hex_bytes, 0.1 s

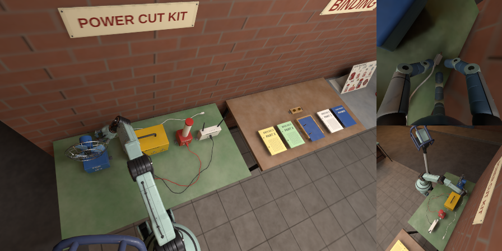R -375 1212 511, -63 78 -5, -41 -27 87, 26, tips 0 -21 147, 18 10 147, -18 10 147. Base. Camera 1256, 15 87 47, 99 -17 0

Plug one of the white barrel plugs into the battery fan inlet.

8028038728018017ECD16800800800800800800800800800800800800
